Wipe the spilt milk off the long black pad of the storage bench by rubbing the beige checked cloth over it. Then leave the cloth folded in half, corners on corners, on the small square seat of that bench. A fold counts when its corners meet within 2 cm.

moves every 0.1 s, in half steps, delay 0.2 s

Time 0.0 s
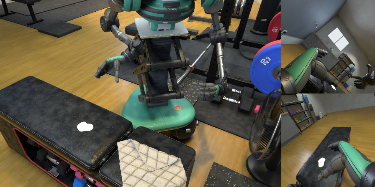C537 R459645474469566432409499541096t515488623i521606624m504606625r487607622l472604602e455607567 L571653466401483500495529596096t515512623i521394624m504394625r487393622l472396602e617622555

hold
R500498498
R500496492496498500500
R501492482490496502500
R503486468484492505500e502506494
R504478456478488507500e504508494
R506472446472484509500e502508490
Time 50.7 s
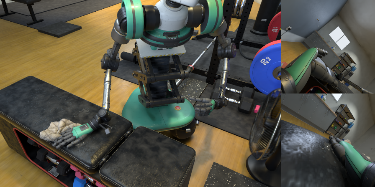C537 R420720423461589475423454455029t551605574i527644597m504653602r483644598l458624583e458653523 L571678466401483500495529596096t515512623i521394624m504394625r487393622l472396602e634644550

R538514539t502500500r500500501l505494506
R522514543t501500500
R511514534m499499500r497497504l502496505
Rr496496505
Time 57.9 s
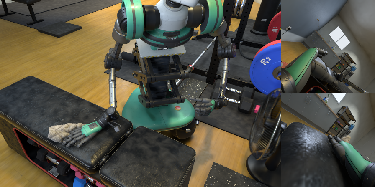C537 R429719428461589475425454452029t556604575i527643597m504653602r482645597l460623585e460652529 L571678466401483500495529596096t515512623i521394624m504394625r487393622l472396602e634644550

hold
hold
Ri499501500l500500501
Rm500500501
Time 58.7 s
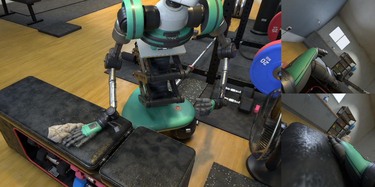C537 R429719428461589475425454452030t556604575i526644596m504653602r482645597l460623585e460652529 L571678466401483500495529596096t515512623i521394624m504394625r487393622l472396602e634644550

hold
hold
Rm500499501
hold
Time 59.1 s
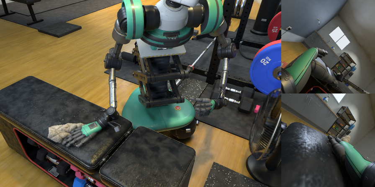C537 R429719428461589475425454452031t556604575i527643597m504655600r482645597l460622585e460652529 L571678466401483500495529596096t515512623i521394624m504394625r487393622l472396602e634644550

Rm500498501
Rm500497503
hold
hold
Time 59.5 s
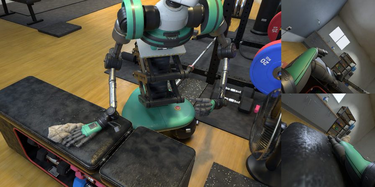C537 R429719428461589475425454452030t556604575i527643597m504654601r482645597l460622585e460652529 L571678466401483500495529596096t515512623i521394624m504394625r487393622l472396602e634644550

Rl500501500
hold
R504514494
R509514478
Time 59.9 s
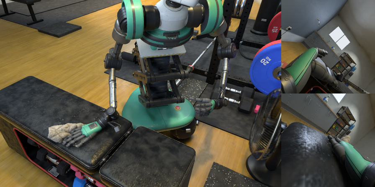C537 R429719428461589475425454452030t556604575i527643597m504653602r482645597l460623585e460652529 L571678466401483500495529596096t515512623i521394624m504394625r487393622l472396602e634644550

R515514471l500501499
R519516477500502496500l501501499
R524514505502504496500m501500500r504490510
R527514535502504496500r505491510l503500500
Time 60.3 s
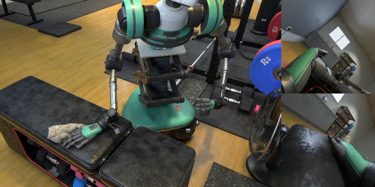C537 R430720425460588475424453455029t556604575i527643597m504652603r476644598l458624584e463654525 L571678466401483500495529596096t515512623i521394624m504394625r487393622l472396602e634644550

R526516561502504496500r505491509l503500500
R521516575502506496500l502499501 L498500500
R517516579500510496500m499500500l502498502
R517518579498512498500 L498500500
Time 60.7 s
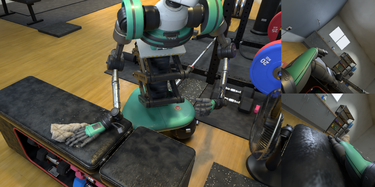C537 R434720431461589476423454455030t556604575i527644597m506653602r484645597l460624583e465653532 L571678466401483500495529596096t515512623i521394624m504394625r487393622l472396602e634644550

R517518581498512496500m498499501r496490510l501498502
R515518583500512496500m497499502r495490510l500499501
R515518583500512496500r494490510l499499501
R517518579498512494500t499501500r493490510
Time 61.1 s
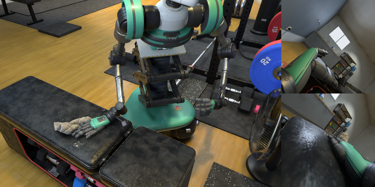C537 R437720445459589478422454459031t556604575i528644596m506654601r486645597l462623585e467650543 L571678466401483500495529596096t515512623i521394624m504394625r487393622l472396602e634644550

R521518579498512494500i498499501m497496504l498499501
R527518577498516494500r492490509
R537518575496518494500t497501500i498498502m497496505
R543516570496520494500m497497504r493490509l499499501
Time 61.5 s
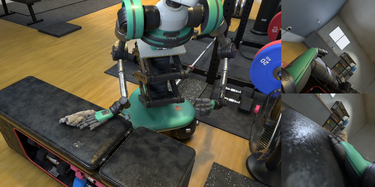C537 R441720459457588481420453462031t557604574i527644596m505655600r485645597l461622585e471646551 L571678466401483500495529596096t515512623i521394624m504394625r487393622l472396602e634644550

R537516569498520494500r493490510
R523516571498518494500m498495505
R497516568 L498498500
R470516563496510494500 L498498500
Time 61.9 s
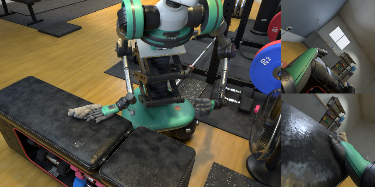C537 R447719471456589485417454470030t555604574i526643597m504655600r483645597l460622585e477643557 L571678466401483500495529596096t515512623i521394624m504394625r487393622l472396602e634644550

R446516546m499497503l499500501
R429516527r492490509
R420516511 L498500500
R418516505m500499501l500499500
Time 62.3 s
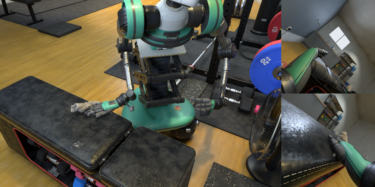C537 R442719479455588486417452472028t556604574i526643597m503651604r483644599l460623585e474639561 L571678466401483500495529596096t515512623i521394624m504394625r487393622l472396602e634644550

R420516499498502490500i500500501m500500501r495493506l500501499
R420516493498498490500t498500501m501501500r496494505l501501498 L496498498
R421516487498494488500m501501500r498496504l501501499 L498498498
R423516481500492488500i500499501m501500500r499497503l502502498
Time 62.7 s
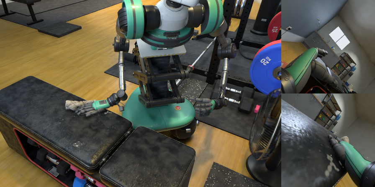C537 R427719479453587486417451474029t556604574i526644597m503652604r479641601l458622586e469639560 L571678466401483500495529596096t515512623i521394624m504394625r487393622l472396602e634644550

R429516469502492490500r499498502l502501498
R434516457502492490500i500500499m501501499r500498502l502502497 L498500500
R438514452502492488500i500500499m502501498r500499501l503501498
R438514452502492490500m502502497r501500501l503500500
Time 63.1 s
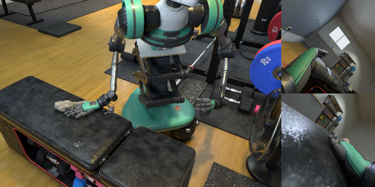C537 R414719474454587483418451470029t555604575i526643598m503652604r479641601l458623585e462640557 L571678466401483500495529596096t515512623i521394624m504394625r487393622l472396602e634644550

R438514452502492492500m501501497r502500501l504499501
R438514454m501500499r502499501
R442514458504494492500m500499500r502499501l504498502
R453514466i501501500l503498503
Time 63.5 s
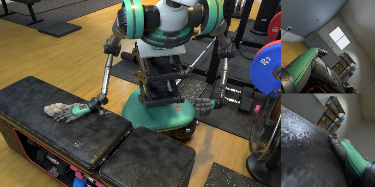C537 R401719464456587480419452467030t555604575i526643597m505654600r481644599l460624583e456641550 L571678466401483500495529596096t515512623i521394624m504394625r487393622l472396602e634644550

R467514477l503497504
Rm500499502l503498504
R490514494
Rt500501500i500501499m499499502r500499500l502497504
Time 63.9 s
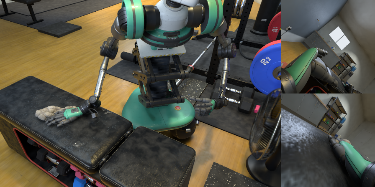C537 R396719460456588480419452466030t555604575i527645596m505653601r482644599l460624583e453642546 L571678466401483500495529596096t515512623i521394624m504394625r487393622l472396602e634644550

Rm499500500r499500500l502497504
hold
Rt497501500m500501499r499501499l502497504
Ri499499500
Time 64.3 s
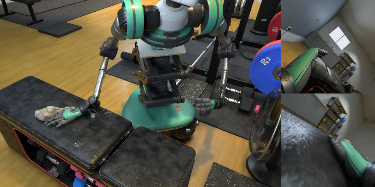C537 R395720460456588480419452466031t558603574i527645595m504652603r483644598l460624584e453642546 L571678466401483500495529596096t515512623i521394624m504394625r487393622l472396602e634644550

Rt497501500
Rt497501500i499499500l502496504
Ri500500498
Ri500500498r499501499
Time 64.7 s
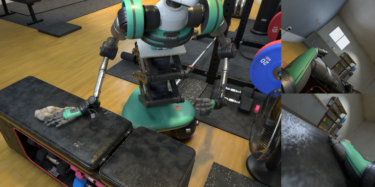C537 R395719460456588480419452466029t556604574i526643597m504653602r483644598l461623585e452642546 L571678466401483500495529596096t515512623i521394624m504394625r487393622l472396602e634644550

Rt498500501i501500497
Ri501501496
Rt499500501i501503494l501497504
Ri500502496
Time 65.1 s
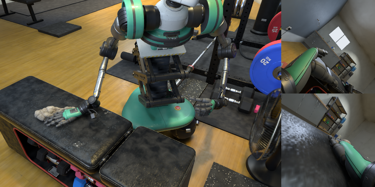C537 R395719460456588480419452466029t554604574i527643597m504653602r482645597l460623585e452642546 L571678466401483500495529596096t515512623i521394624m504394625r487393622l472396602e634644550

Rm500500501
Ri500501499l502496504
Rr499500501
Ri500501500
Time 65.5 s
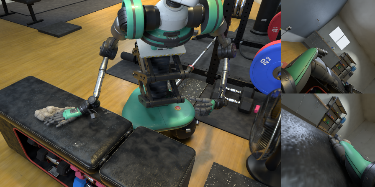C537 R395719459456588480419452466031t556604575i527645593m504655601r482645597l460623585e452642546 L571678466401483500495529596096t515512623i521394624m504394625r487393622l472396602e634644550

Ri500499502
Rt497501500i500498503
R501516486502496492500i499497505r500498502l502497504
R509516468502494492500i499496505
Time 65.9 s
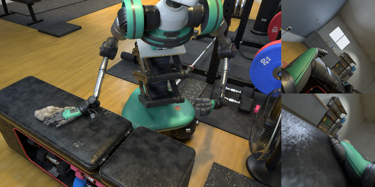C537 R395719459456588480419452466031t556604575i527645593m504654601r482646596l460623585e452642546 L571678466401483500495529596096t515512623i521394624m504394625r487393622l472396602e634644550

R518514447502492492500i499497504m500499500r500498502 L498500498
R527514433504490492500i500498503
R533514425506490494500
R535514423506488494500t500500499m501499499r502498501l505496505
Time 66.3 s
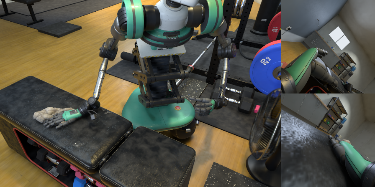C537 R397720454458588479419453465028t554604575i526642598m504653602r481645597l458623584e452645542 L571678466401483500495529596096t515512623i521394624m504394625r487393622l472396602e634644550

R535514423506488494500t501500499i501500500m501499499l506495506
R535512425506488494500m501499498
R535514425506488496500t502500500i500501499m502502495r502499501l507495506
R533512427506490496500i500501498m502504492r502500501
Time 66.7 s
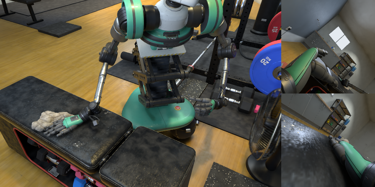C537 R403720439460589478420454460027t554604574i527642599m503652604r482644598l457623584e453648532 L571678466401483500495529596096t515512623i521394624m504394625r487393622l472396602e634644550

R531512427506490496500m501503494l508494507
R531512427504488496500i500501499m500500499r502499502l508494507
R531512427504488496500t499500501i500501499l509494507
R531514427504490496500m500500501r501499502
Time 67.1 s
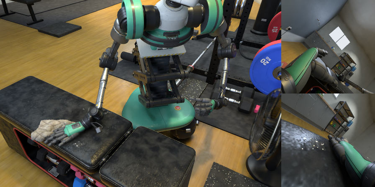C537 R409720424462589477422455456030t556604574i527643597m505654598r483645597l458623584e455651522 L571678466401483500495529596096t515512623i521394624m504394625r487393622l472396602e634644550

R537514432504492496500m500500501
R550512444m500499502
R555512476504496498500m499499503r500499501l502498502
R558510510t501500500m499498504l501500501
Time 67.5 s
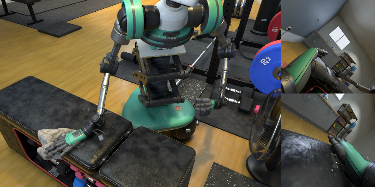C537 R414720412464590476423456453030t556604575i527644596m505654599r483645598l464619589e458653512 L571678466401483500495529596096t515512623i521394624m504394625r487393622l472396602e634644550

R552510540m499498504l500501500
R546512558m500499502l499500500
R541514568t498501500
R539514573t499500500r500498502l497496503
